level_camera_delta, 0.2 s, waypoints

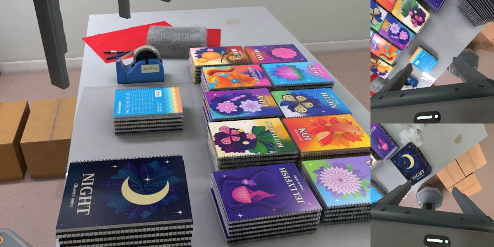R -196 224 366, 0 100 0, -59 0 -81, 128. L -86 272 859, 0 100 0, -59 0 -81, 128. Camera 667, 0 57 82, 100 0 0

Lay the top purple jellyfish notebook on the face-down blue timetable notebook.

R500500500 L502506496494497500500
